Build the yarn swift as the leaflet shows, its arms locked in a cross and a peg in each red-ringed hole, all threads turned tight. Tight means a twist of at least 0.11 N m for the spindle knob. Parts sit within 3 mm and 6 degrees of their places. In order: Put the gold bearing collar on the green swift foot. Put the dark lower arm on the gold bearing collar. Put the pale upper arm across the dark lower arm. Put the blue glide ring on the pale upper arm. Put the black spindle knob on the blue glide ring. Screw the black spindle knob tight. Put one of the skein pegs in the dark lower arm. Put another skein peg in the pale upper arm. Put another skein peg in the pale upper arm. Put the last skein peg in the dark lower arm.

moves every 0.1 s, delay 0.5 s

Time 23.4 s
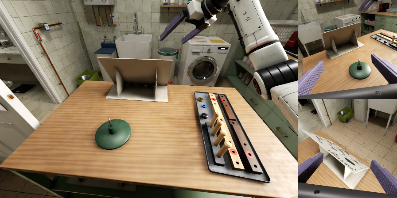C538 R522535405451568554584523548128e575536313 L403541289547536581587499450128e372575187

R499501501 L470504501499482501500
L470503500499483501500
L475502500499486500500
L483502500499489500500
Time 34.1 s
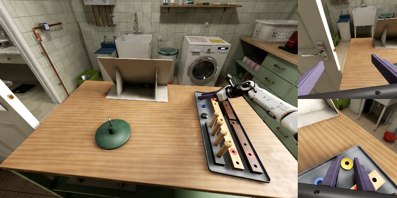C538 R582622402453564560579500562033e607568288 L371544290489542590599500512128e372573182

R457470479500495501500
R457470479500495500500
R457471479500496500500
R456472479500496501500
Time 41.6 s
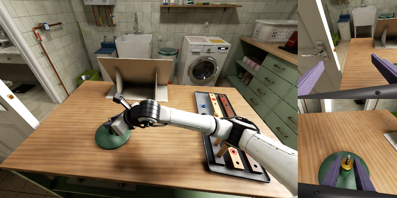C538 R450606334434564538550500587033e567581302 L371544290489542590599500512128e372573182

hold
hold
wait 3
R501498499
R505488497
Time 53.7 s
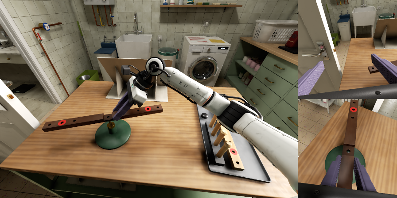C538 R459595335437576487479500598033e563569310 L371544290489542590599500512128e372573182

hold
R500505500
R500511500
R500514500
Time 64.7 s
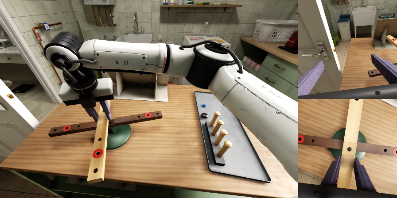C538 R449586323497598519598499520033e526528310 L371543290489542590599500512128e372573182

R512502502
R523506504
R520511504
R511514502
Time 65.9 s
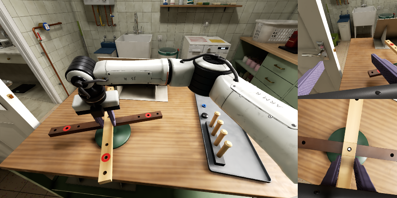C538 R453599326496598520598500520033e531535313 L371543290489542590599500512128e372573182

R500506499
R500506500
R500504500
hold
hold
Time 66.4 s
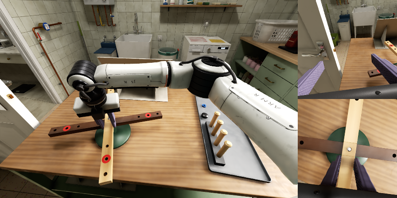C538 R453601326496598520598500520033e531536313 L371543290489542590599500512128e372573182

hold
R500503500
R500507500
hold
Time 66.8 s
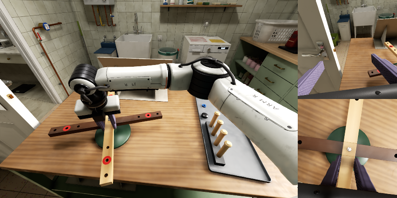C538 R453603326496598520598500520033e531537313 L371543290489542590599500512128e372573182

R500501500
hold
hold
R500501500500499500511
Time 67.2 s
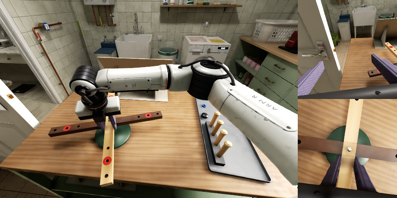C538 R453605326496598520598500520033e531538313 L371543290489542590599500512128e372573182

hold
R500501500500500500500
hold
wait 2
R500493499
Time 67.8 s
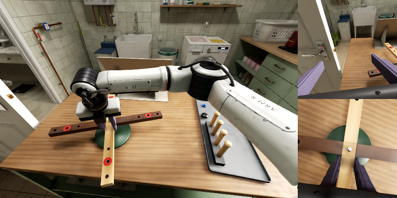C538 R453606326496598520598500520033e531538313 L371543290489542590599500512128e372573182

R500481498
R504475499
R511476501501500500500
R523482507503499500492
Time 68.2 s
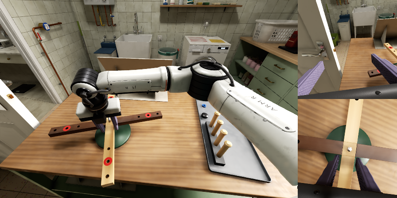C538 R453606326496598520598500521044e531539313 L371543290489542590599500512128e372573182

R536491514505497501500
R545498519506497502500
R549500520506497502500
R549500519506497501500
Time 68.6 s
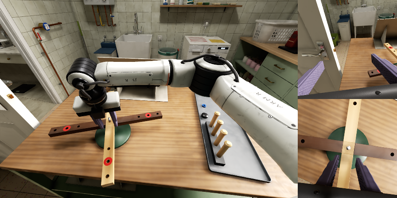C538 R454598325495598521598500521044e532535313 L371543290489542590599500512128e372573182

R549499519507497501500
R549499520507497501500
R549500520506497501500
R549500519506497501500
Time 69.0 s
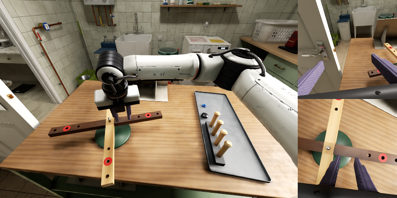C538 R470594332492596528597501525036e548533316 L371543290489542590599500512128e372573182

R549499519506497502500
R549499519506497502500e551502472
R549499520506497502500
R548499520506497502500
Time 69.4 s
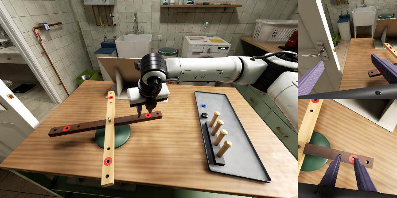C538 R492594340488592538596500530036e573534314 L371543290489542590599500512128e372573182

R548500519506497502500
R549500519506498502500
R549501519506498502500
R548502519506497503500
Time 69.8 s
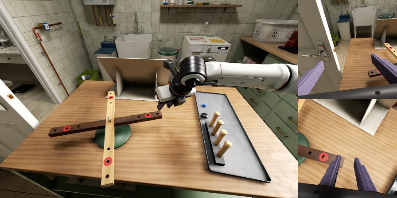C538 R514594349483587546594500534036e596536303 L371544290489542590599500512128e372573182

R548505519507497503500
R548508519507497503500
R547510518506497503500
R546511518506497503500
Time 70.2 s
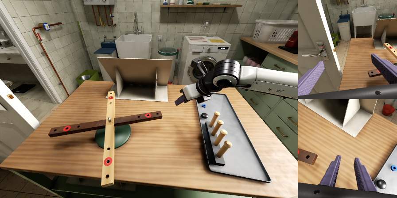C538 R536594357478582553592500538036e614539287 L371544290489542590599500512128e372573182

R547512518506496503500
R545513518506497503500
R539514518506497503500
R526517516505498501500
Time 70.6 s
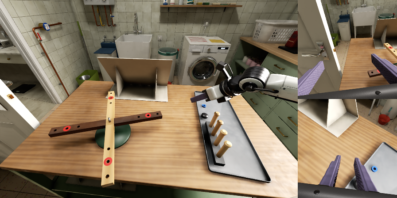C538 R557596366472575560590500543036e624540270 L371544290489542590599500512128e372573182

R510521513
R500518508
R498510503
hold
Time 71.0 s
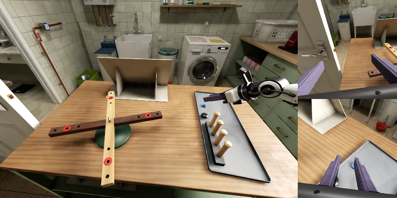C538 R577602374465568565588501547036e628539262 L371544290489542590599500512128e372573182

hold
hold
R498509504
R497518508
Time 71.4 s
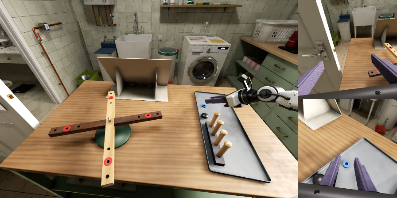C538 R582609378464566566588500548036e627540265 L371544290489542590599500512128e372573182

R496522509
R496521508
R497517507e495502514
R498511505
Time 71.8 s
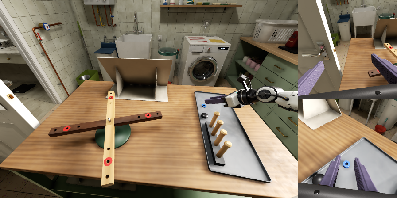C538 R582610379464566566588499548036e626541266 L371544290489542590599500512128e372573182

R499505503
hold
hold
R499499500500500500464
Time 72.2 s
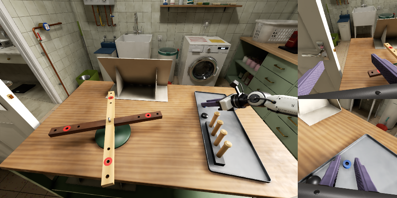C538 R580619382464566566588500548036e624543271 L371544290489542590599500512128e372573182

hold
R500500500
hold
hold
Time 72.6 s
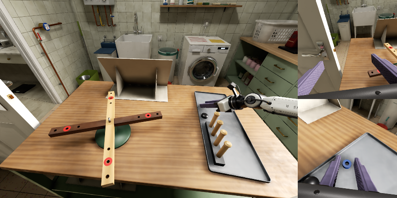C538 R579622383464566566588500548036e622543274 L371544290489542590599500512128e372573182

hold
hold
hold
hold
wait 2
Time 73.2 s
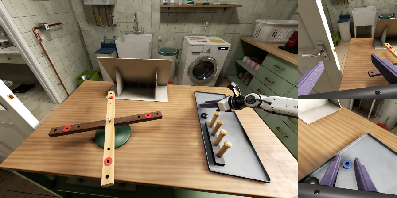C538 R579621383464566566588500548036e623543274 L371544290489542590599500512128e372573182

hold
R500488500
R500475500
R500466500500499500500
R499461500500498500500
R499455499500497500500
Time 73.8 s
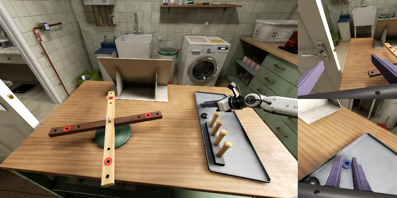C538 R579621383464566566588500548023e623543274 L371544290489542590599500512128e372573182

R495450498500496501500
R485453495500495500500
R471462490500495500500
R460477486500495500500
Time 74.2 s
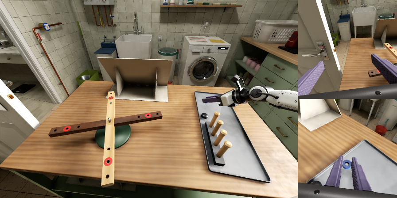C538 R579610383464566566587499549023e624542271 L371544290489542590599500512128e372573182

R453490484500495500500
R449497483500496500500
R448500482500496501500
R448500482500495501500
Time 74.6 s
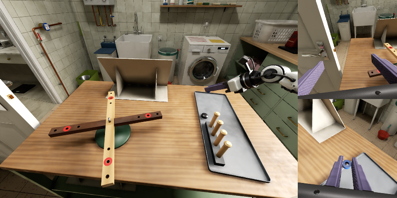C538 R574590382460566564584499554023e626540268 L371544290489542590599500512128e372573182

R449500483500495500500
R449500483500496500500e489497521 Le500500501
R449500482499496501500e487496523
R449499482500496501500e484497524
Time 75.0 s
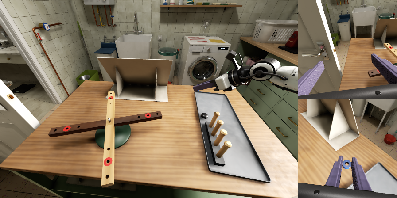C538 R553585374456566561581499559023e625539270 L371544290489542590599500512128e372573182

R449501482500496500500
R449500482500496500500
R449500482500496500500
R449500482500496500500
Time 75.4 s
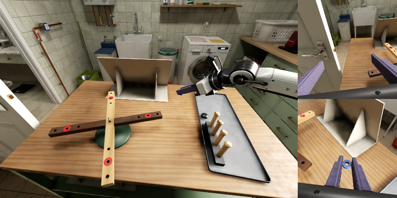C538 R531585367452565558577500564023e621539277 L371544290489542590599500512128e372573182

R449500482500496500500e468499529
R450500482500496500500e464497528
R450499483500496501500e461499526
R449499483500496501500e460501524
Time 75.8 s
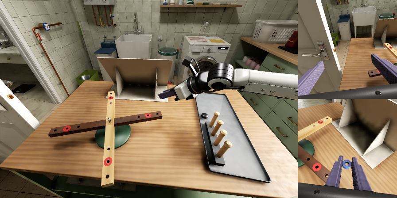C538 R508585359448566555573500569023e613538289 L371544290489542590599500512128e372573182

R449500482500496500500e457501522
R449500482501496500500e455502520
R449500482501496500500e454502516
R451500482500496501500e455502512
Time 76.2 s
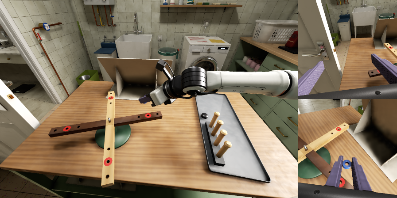C538 R485585351445566551568500573023e599538302 L371544290489542590599500512128e372573182

R455502484500496501500e459502508
R470511489500497500500
R487518495
R497513499
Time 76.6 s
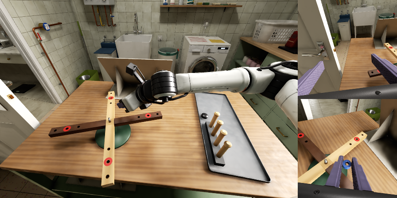C538 R463586343442566548564500577023e579539312 L371544290489542590599500512128e372574182

R499504500
hold
hold
R508505495
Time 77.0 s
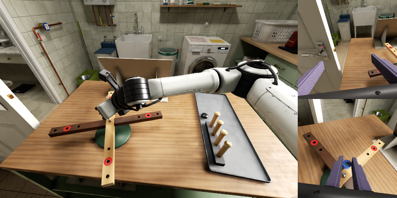C538 R446589337440566546560500580023e562540316 L372544290489542590599500512128e372573183

R514510491
R510513494
R504514498
R500511499
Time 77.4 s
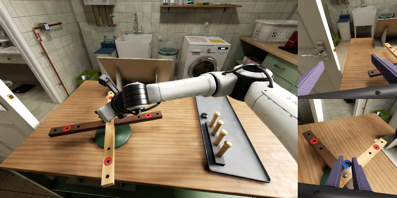C538 R446591337440566545560500580023e561542316 L371544290489542590599500512128e372573183

R500507500
hold
R500502500
hold
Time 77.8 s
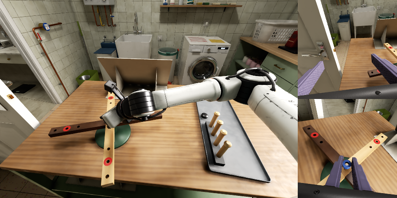C538 R449595335440566545560500580023e564545316 L371544290489542590599500512128e372573183

hold
R501502500
R502502500
hold
R502502500
hold
R500501500
